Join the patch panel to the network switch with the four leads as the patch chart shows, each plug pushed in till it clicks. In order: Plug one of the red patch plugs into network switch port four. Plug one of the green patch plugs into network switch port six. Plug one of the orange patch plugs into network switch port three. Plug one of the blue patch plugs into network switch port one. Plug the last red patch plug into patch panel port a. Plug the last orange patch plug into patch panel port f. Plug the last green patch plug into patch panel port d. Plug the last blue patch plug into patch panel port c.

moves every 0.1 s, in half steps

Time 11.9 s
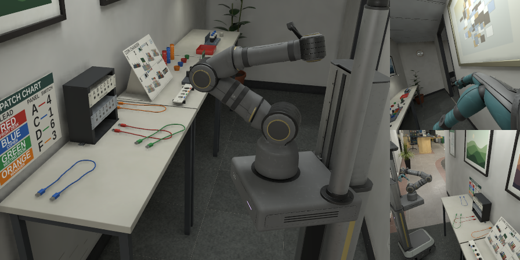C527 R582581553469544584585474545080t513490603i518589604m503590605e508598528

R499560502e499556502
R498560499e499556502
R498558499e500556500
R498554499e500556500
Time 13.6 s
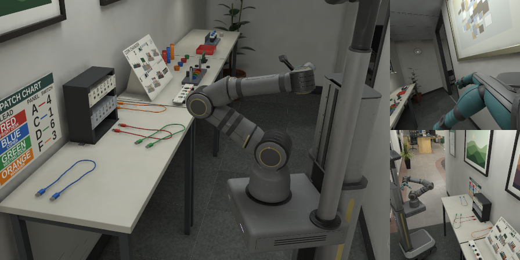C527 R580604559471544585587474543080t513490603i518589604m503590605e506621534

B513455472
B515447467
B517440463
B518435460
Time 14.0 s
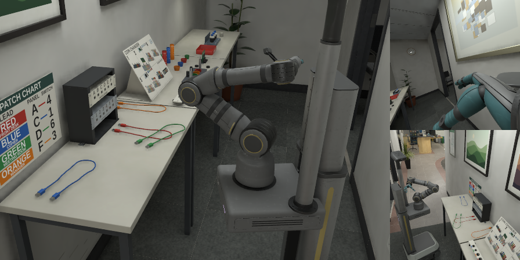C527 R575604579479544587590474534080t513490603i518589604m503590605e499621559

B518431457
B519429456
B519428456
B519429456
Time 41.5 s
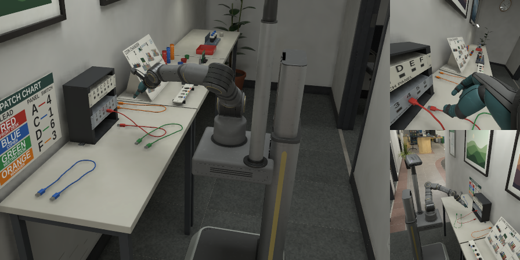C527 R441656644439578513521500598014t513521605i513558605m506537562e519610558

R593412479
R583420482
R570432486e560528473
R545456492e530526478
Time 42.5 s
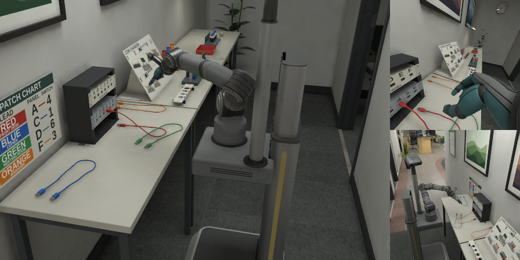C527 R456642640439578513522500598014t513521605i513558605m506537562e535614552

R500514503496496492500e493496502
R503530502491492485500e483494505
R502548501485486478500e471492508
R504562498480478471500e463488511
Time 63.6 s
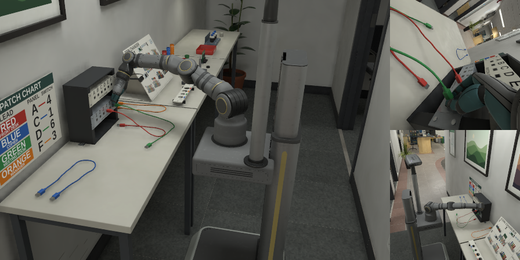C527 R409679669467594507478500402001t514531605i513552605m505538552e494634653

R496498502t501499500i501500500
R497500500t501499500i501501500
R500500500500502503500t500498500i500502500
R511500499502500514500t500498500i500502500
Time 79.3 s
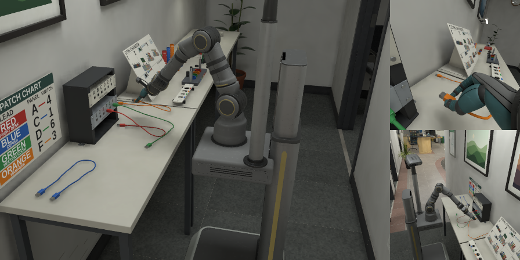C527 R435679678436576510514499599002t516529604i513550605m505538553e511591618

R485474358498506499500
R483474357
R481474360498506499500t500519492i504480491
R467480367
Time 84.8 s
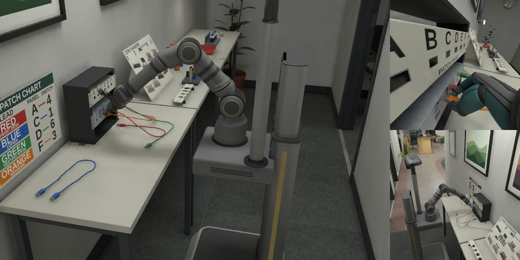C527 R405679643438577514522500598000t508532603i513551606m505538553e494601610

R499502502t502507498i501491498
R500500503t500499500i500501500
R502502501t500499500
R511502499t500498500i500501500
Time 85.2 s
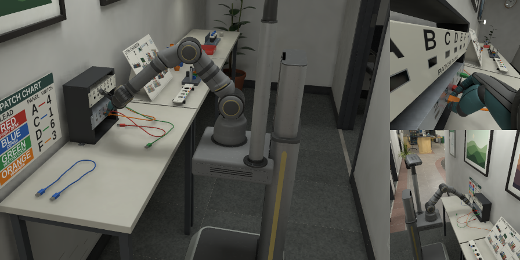C527 R405679643437577514521500598003t507530603i513554606m505538553e495600610

R525502497500502500500t500498500i500501500
R535502495t501494500i500505499m500500501
R538502494t503494501m500500503
R527500495t504495501i500502499m500499506
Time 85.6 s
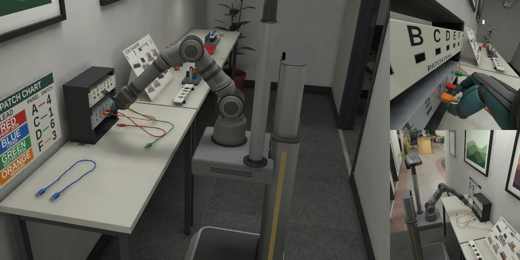C527 R409680642437576514522500598009t509525603i513557605m505538554e497598609

R515500497m500500505
Ri500499500m500500503
Rt501499500m500500502
Rt501499500m500500502
Ri500499500
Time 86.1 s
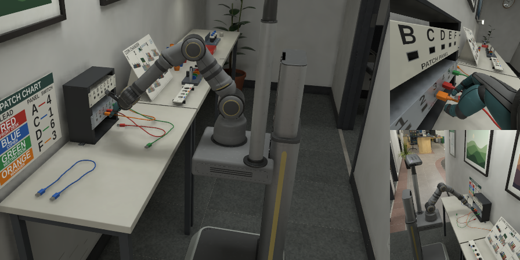C527 R411680642437577514522500598012t512522604i513557605m505537560e499597609

Rm500500502
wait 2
R498500503t500504500i500496500m500500502
R496500502m500500501
Ri500495500
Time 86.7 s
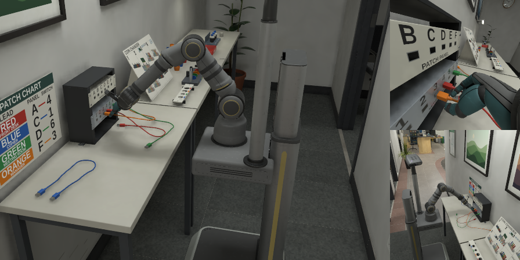C527 R411680642437577514522500598007t512525604i513554605m505537562e498597609

Rt500503500i500495500
R499500502t500503500i500495500
Rt500503500i500495500
Rt500503501i500500499
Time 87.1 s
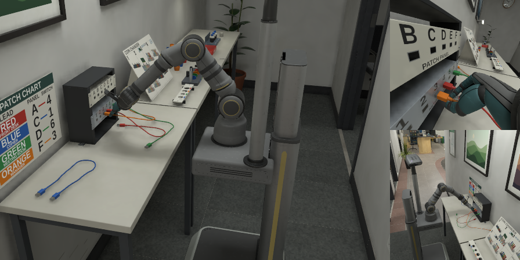C527 R411680642437577514522500598002t513528604i513549606m505537562e498598609

Rt500504500i500501499
Rt500504500i500502500
Rt500506500
hold
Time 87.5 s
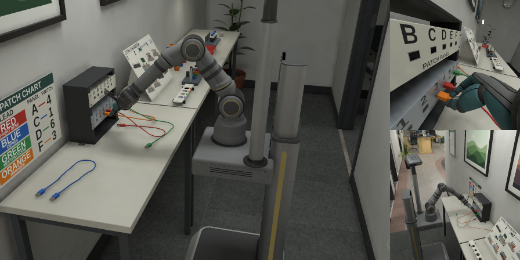C527 R411680642437577514522500598000t513533605i513551606m505537562e498598609

Ri500499500
R497500500t501504498i501494498
R494500501t501509496i501489496m500500497
R492500501
R489500501t501510497i502489497
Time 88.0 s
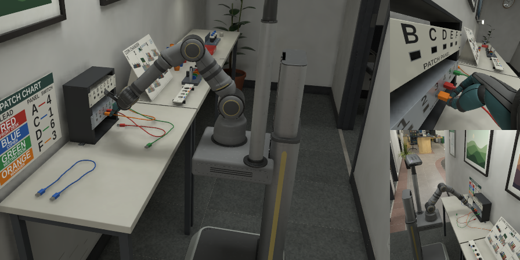C527 R410680642437577514522500598000t512535604i513550605m505537560e498598609

R487502500t502511496i502488496m500500497
R486502502t502512496i502487496
R483502502t503513495i502486495m500500497
R480502502
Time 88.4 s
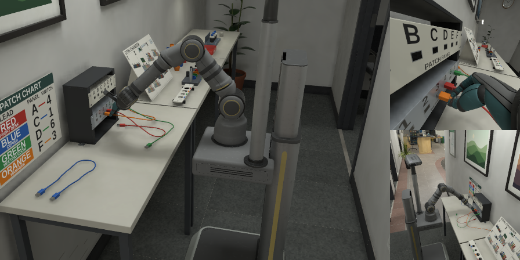C527 R410680642438577515522500597000t510535604i513550605m506537557e497598609

R479502501m500500498
R478502503m500500498
R478502503499498502500
Rm500500498
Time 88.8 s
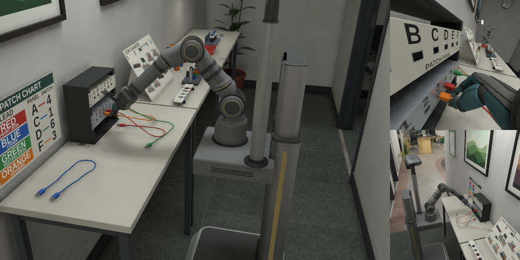C527 R410680642438577515523500597000t509536604i513550605m506537555e496599609

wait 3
R479500501
R477500500
R478500498
R478504498
R477506500
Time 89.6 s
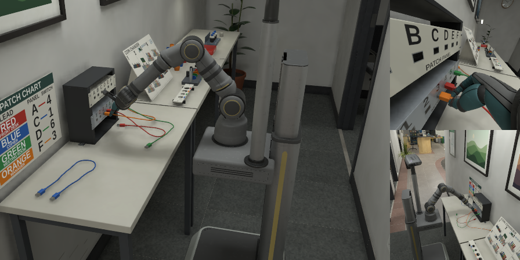C527 R410680642438577515523500597000t509536604i513551605m506537554e496599609

R478506503
R479504504
R479502504
R479500504
R478498503
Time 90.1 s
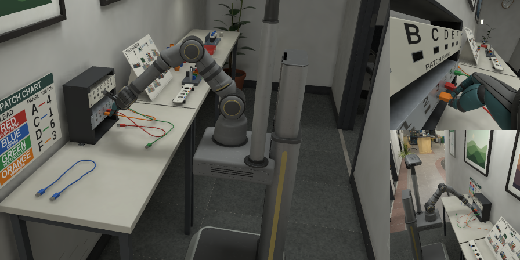C527 R410680642438577515523500597000t509536604i513550605m506537554e496599609

R479500501
hold
R479502501
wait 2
R479500501
R479498501
R477498500
R477500497
R477504497
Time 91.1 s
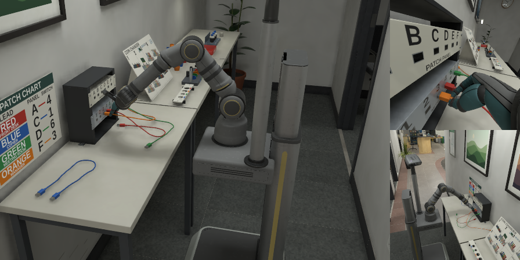C527 R410680642438577515523500597000t509536604i513551605m506537554e496599609

R478508498
R478508503
R479506507
R481502508
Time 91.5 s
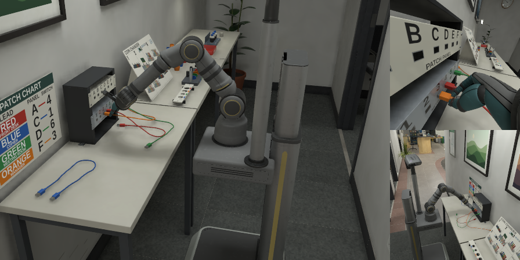C527 R409680642438577515523500597000t509536604i513551605m506537554e496599609

R479496507
R479496504
R479498501
hold
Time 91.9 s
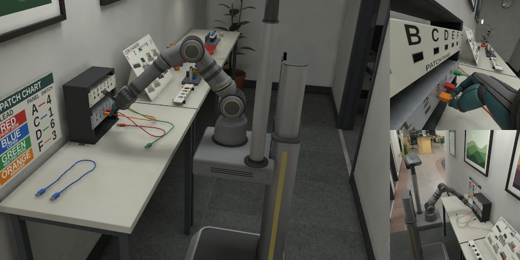C527 R410680642438577515523500597000t509535604i513550605m506537554e496599610

R479504501
hold
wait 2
R487502500t504510496i502487496
R497500500t504501499i501495498m500500503
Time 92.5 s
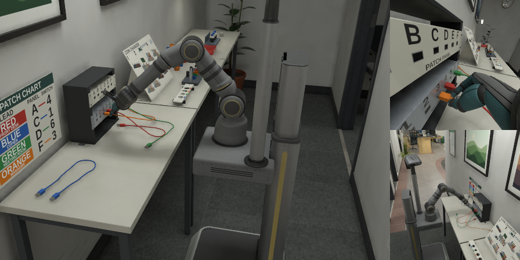C527 R410680642438577515523500597000t510535604i513550605m506537554e496599609

R508500499t503490501i500503500m500499504
R520498498t503487501i500506500m500499507
R520500498t503487500i500507500
R514498498t501493500m499500504
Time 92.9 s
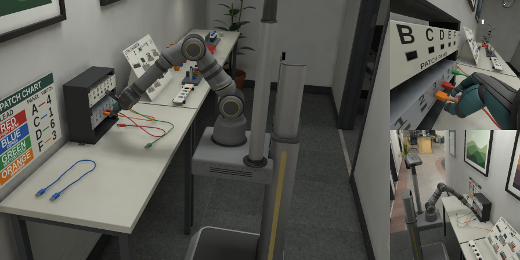C527 R412680642437576514522500598010t513523604i513556605m506536560e499597609

Ri500502500
Rm500501502
Ri500499500
Rt500501500
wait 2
R493500502t500505500i500496500
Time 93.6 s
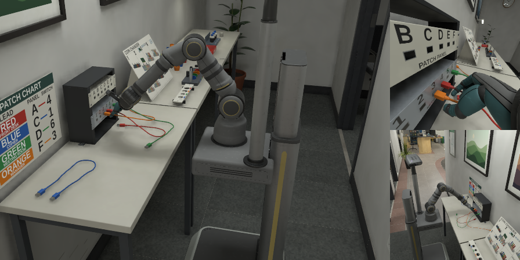C527 R412680642437577514522500598012t513522604i513556605m506537563e499597609

R488500506
R488500506i500496500
Rt500504500i500496500
Rt499504500i500496500
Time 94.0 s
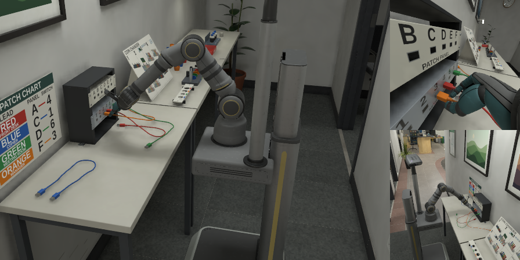C527 R411680642437577514522500598004t513528604i513551605m506537563e498598609

R500498500t499504500i500496500
Rt499504500i500496500
Rt500504500i500496500
Rt500504500i500499500
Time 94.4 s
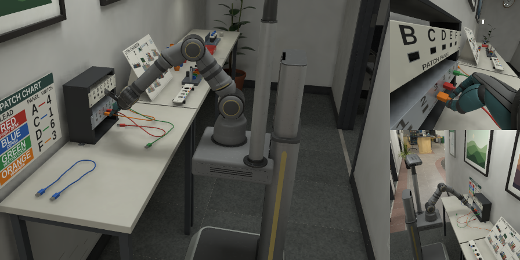C527 R411680642437577514522500598000t512531605i513549606m506537563e498598609

Rt501502499i501497499
Rt501508497i502491497m500500498
R499500502t501513495i502485495m500500497
R496500502t501514495i502485494
R492500501m500500497
R489502501t502514495
R487502500m500500497
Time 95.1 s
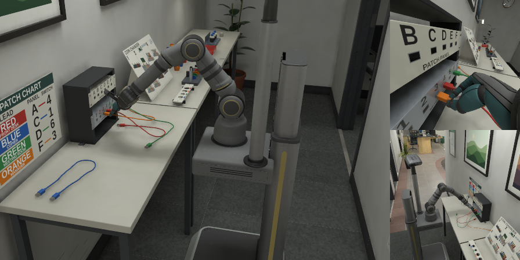C527 R410680642437577514522500598000t512532604i513547605m506537559e498598609

R484502500
R482502501
R480504502m500500498
R478504503
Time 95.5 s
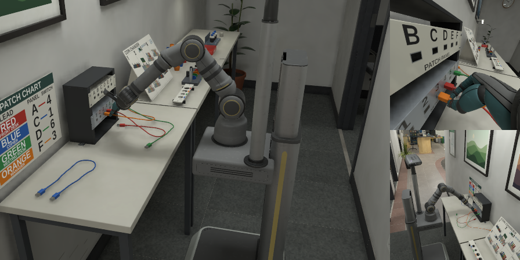C527 R410680642438577514522500597000t510533604i513548605m506537556e497598609

R475504503
R475502503m500500498
hold
R479504501
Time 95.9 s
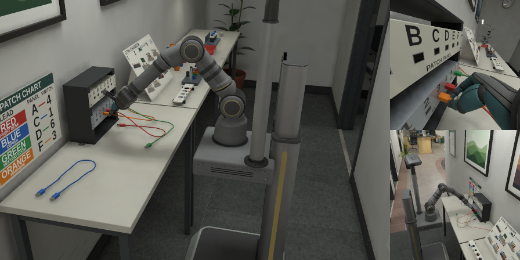C527 R409680643438577515523500597000t510533604i513548605m506537554e496599610

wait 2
R480502502
hold
R480500499
R480502499
R478504498
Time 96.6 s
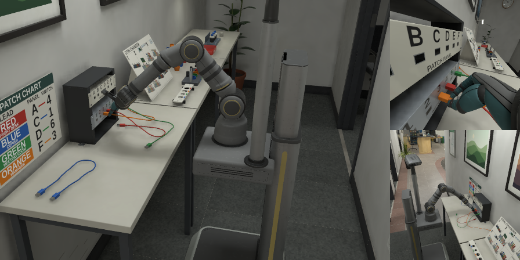C527 R409680643438577515523500597000t510533604i513548605m506537554e496599610

R480508499
R480508502
R481508505
R481504505
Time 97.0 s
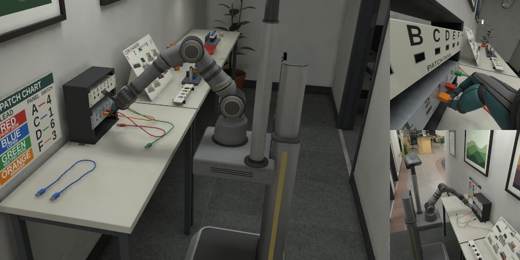C527 R409680642438577515523500597000t510533604i513547605m506537554e496599610

R481502505
R480500502
hold
R480504502
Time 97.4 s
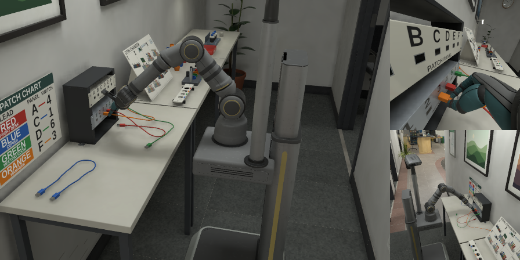C527 R409680643438577515523500597000t510533604i513547605m506537554e496599610

hold
hold
R489502501m500501499
R499500502t503507497i501491497m500500501
R511502499499496502500t503497499i500501499m500500502
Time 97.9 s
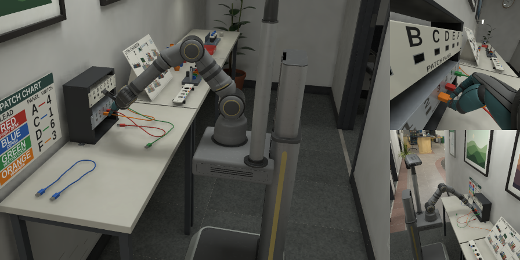C527 R409680643437577514522500598000t511532604i513548605m506538554e497599610

R524502496t502490500i499508500m500499505
R524502496t501489501i499510500m499499507
hold
R507500501t500496500i500504500m500500504
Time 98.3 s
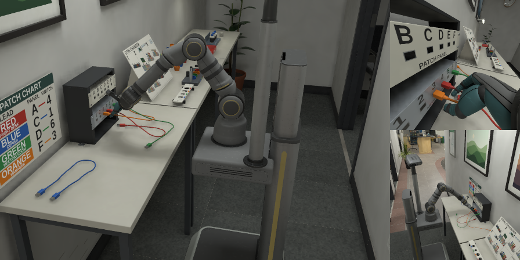C527 R412680642437576513521501598012t512522605i513557605m505537561e499597609

R502500501t500499500i500501500
Rm500500501
Ri500499500
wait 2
R517480498t500499500i500502500
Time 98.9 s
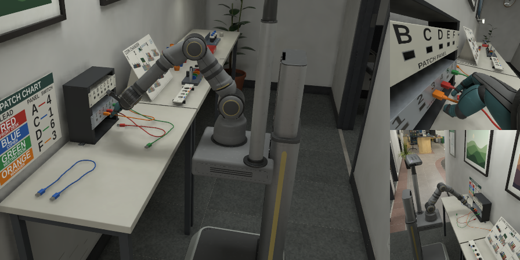C527 R413680642437577513521500598012t512521604i513557605m505537562e500597609

R536460493500496500500
R563440481500486503500
R576440466500472503500t500499500
R544460435500460503500
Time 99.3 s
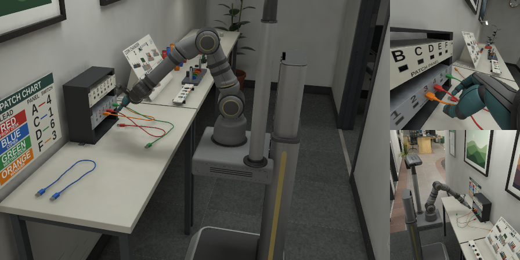C527 R422671638435575507511500599014t512520604i513559605m505537562e511590608

R498486406500454503500
R455508386500454503500
R439518378500454503500
R434520377498456503500
